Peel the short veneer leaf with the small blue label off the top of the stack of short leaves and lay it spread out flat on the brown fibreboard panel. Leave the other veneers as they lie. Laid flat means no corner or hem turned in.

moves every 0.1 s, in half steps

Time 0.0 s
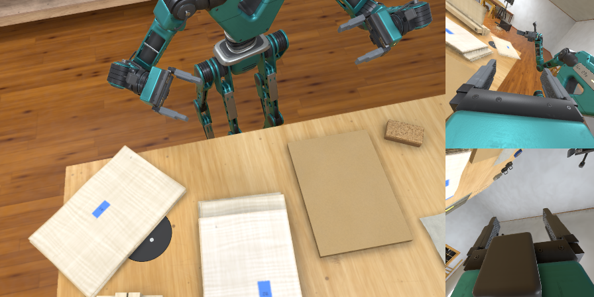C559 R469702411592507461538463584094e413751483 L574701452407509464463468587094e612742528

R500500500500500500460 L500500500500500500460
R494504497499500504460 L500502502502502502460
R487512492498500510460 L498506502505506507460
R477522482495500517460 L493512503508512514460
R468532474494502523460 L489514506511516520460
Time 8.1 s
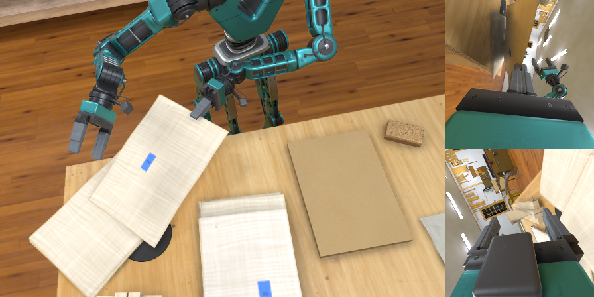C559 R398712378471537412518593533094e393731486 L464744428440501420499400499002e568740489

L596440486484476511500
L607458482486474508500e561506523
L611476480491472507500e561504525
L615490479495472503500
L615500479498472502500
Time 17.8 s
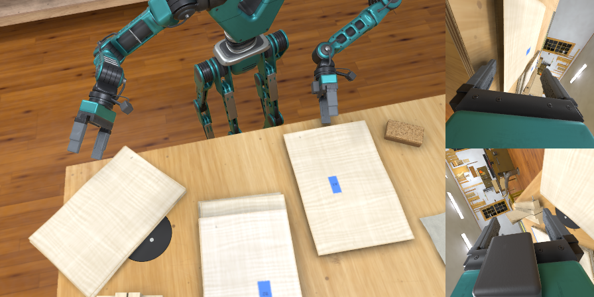C559 R398712378471537412518593533094e393731486 L569758432503537407501407463094e624726529

L499442542498500500500e518472523
L501436533e517472519
L500448522498500502500e512474510
L500464514e507484505
L501482506
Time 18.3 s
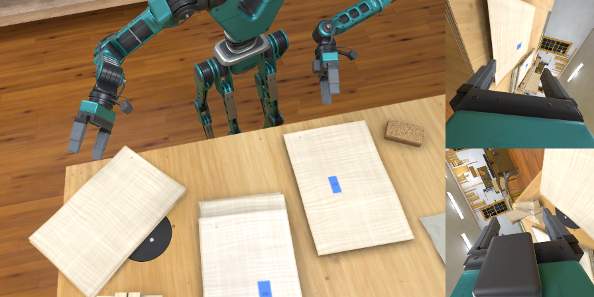C559 R398713378471537412518593533094e393731486 L569744440502536407501407464094e628719533

hold
hold
hold
hold
hold
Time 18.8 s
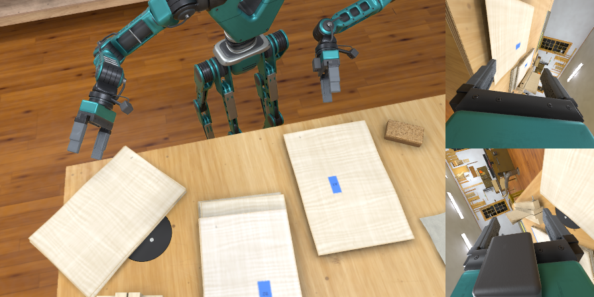C559 R398712378471537412518593533094e393731486 L569743441502536407501407464094e628719534

hold
hold
hold
hold
hold
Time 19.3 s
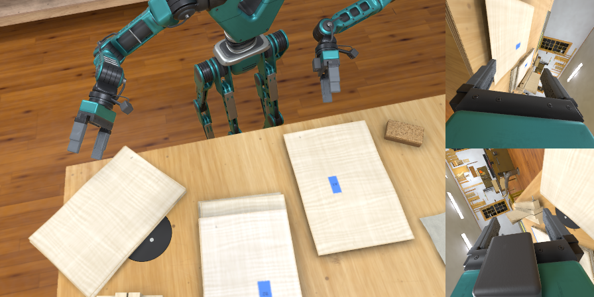C559 R398712378471537412518593533094e393731486 L569743441502536407501407464094e628719534

done
